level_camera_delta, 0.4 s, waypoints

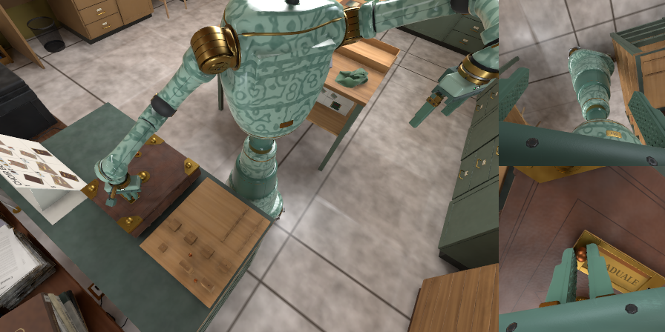R -386 905 419, 0 100 0, -99 0 -16, 13. L 502 409 442, 0 100 -1, -91 0 -42, 110. Base. Camera 1008, 7 84 54, 100 -8 0

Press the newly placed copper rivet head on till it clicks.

R500498500500500500515 L500500500500500500500 B500500500
